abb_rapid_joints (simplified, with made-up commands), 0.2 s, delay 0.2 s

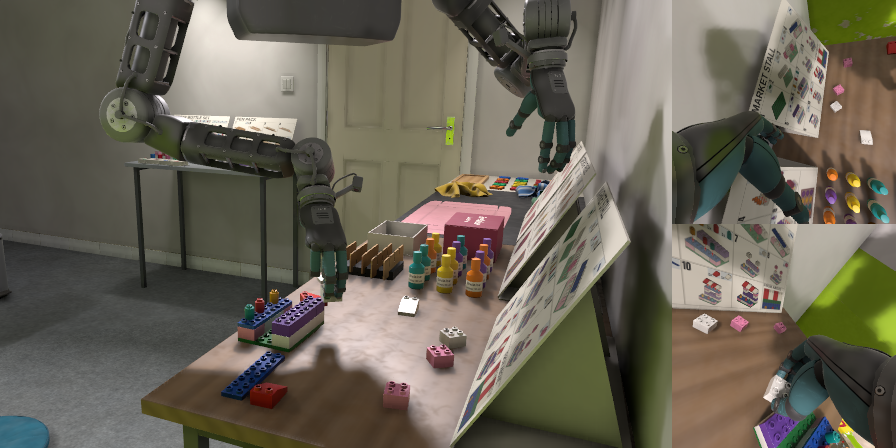R joints -10 23 -55 108 -32 -70 75, 298 -68 81, 1 0 -100, 99 -16 1, 25, tips 15 25 124, 24 65 125, 6 66 125, -10 41 58. L joints -18 53 3 139 47 -97 36, 302 305 308, -46 0 -89, -89 0 46, 96, tips 15 12 123, 21 -106 124, 4 -106 125, -13 -107 122. Torso joints 562. Base. Camera 1121 -364 390, -91 34 -22, 34 94 2
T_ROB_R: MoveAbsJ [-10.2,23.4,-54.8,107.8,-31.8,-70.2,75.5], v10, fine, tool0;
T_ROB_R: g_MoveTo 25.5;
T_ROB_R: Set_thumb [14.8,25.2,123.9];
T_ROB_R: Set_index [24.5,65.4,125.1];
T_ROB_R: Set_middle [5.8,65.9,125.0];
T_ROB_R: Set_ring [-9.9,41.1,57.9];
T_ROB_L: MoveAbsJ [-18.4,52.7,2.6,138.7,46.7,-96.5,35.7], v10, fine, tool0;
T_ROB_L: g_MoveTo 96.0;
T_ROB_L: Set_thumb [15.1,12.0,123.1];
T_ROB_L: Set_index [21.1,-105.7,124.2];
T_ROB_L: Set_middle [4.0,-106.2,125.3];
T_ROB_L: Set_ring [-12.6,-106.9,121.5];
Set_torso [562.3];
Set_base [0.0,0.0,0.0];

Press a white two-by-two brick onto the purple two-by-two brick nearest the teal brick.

T_ROB_R: MoveAbsJ [-1.6,42.3,-58.2,112.2,-10.5,-48.9,54.3], v400, fine, tool0;
T_ROB_R: g_MoveTo 10.5;
T_ROB_R: Set_thumb [18.7,58.6,111.1];
T_ROB_R: Set_index [21.7,47.7,119.0];
T_ROB_R: Set_middle [5.5,51.0,118.2];
T_ROB_R: Set_ring [-9.9,41.9,56.4];
T_ROB_L: MoveAbsJ [-18.3,52.7,2.6,138.7,46.7,-96.6,35.7], v10, fine, tool0;
Set_base [-0.1,0.1,0.0];
